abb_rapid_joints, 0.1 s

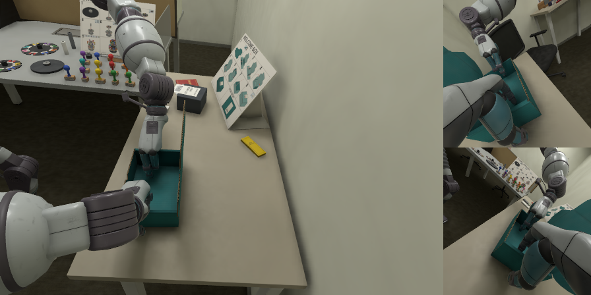R joints 74 52 -58 80 106 -67 -83, 733 -299 798, 12 7 -99, -5 100 7, 28, tips 21 24 153, 22 92 155, 8 54 93. L joints 106 23 -110 83 109 -33 -40, 716 -85 775, 0 0 -100, -9 100 0, 44, tips 21 -14 153, 22 -102 155, 9 -55 93. Torso joints 463. Base. Camera 871 -649 1384, 9 74 -67, 99 -2 11
T_ROB_R: MoveAbsJ [73.9,51.6,-58.0,79.9,106.0,-67.1,-82.8], vmax, fine, tool0;
T_ROB_R: g_MoveTo 28.5;
T_ROB_R: Set_thumb [20.9,24.1,153.4];
T_ROB_R: Set_index [22.2,91.8,154.8];
T_ROB_R: Set_middle [8.0,54.1,92.8];
T_ROB_L: MoveAbsJ [105.6,23.3,-110.1,82.7,109.2,-33.0,-40.1], vmax, fine, tool0;
T_ROB_L: g_MoveTo 43.9;
T_ROB_L: Set_thumb [21.1,-13.7,153.3];
T_ROB_L: Set_index [21.5,-101.5,154.6];
T_ROB_L: Set_middle [8.8,-54.6,93.5];
Set_torso [462.8];
Set_base [0.0,0.0,0.0];

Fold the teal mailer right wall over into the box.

T_ROB_R: MoveAbsJ [74.5,51.0,-58.7,79.3,105.4,-68.2,-81.9], vmax, fine, tool0;
T_ROB_R: g_MoveTo 32.3;
T_ROB_R: Set_thumb [20.9,23.1,153.4];
T_ROB_R: Set_index [21.3,92.8,154.8];
T_ROB_R: Set_middle [8.0,60.2,107.8];
T_ROB_L: MoveAbsJ [107.4,23.7,-110.6,83.6,110.3,-33.4,-39.8], vmax, fine, tool0;
T_ROB_L: g_MoveTo 43.7;
T_ROB_L: Set_thumb [21.1,-13.9,153.3];
T_ROB_L: Set_index [21.5,-101.7,154.6];
T_ROB_L: Set_middle [8.8,-54.6,93.8];
Set_torso [461.9];
Set_base [0.0,-0.1,0.0];
